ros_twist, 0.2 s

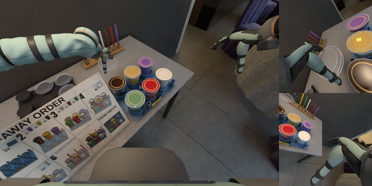R 420 -289 327, 0 0 -100, 97 25 0, 81, tips 9 -24 96, 19 102 98, 3 101 103. L 551 163 188, 0 0 -100, -100 4 0, 81, tips 16 17 101, 19 -92 101, 4 -102 98. Base. Head 0 52. Camera 109 -1 584, 56 0 -83, 0 -100 0

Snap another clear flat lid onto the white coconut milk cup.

right_twist: {linear: {x: 0.000, y: 0.000, z: 0.000}, angular: {x: 0.00, y: 0.00, z: 0.00}}
right_gripper: {position: 0.081}
right_thumb: {thumb_x: 0.000, thumb_y: 0.000, thumb_z: 0.000}
right_index: {index_x: 0.000, index_y: 0.000, index_z: 0.000}
right_middle: {middle_x: 0.000, middle_y: 0.000, middle_z: 0.000}
left_twist: {linear: {x: -0.008, y: -0.241, z: -0.003}, angular: {x: 0.00, y: 0.00, z: 0.00}}
left_gripper: {position: 0.081}
left_thumb: {thumb_x: 0.000, thumb_y: 0.000, thumb_z: 0.000}
left_index: {index_x: 0.000, index_y: 0.000, index_z: 0.000}
left_middle: {middle_x: 0.000, middle_y: 0.000, middle_z: 0.000}
cmd_vel: {linear: {x: 0.000, y: 0.000}, angular: {z: 0.00}}
head: {pan: 0.00, tilt: 0.00}
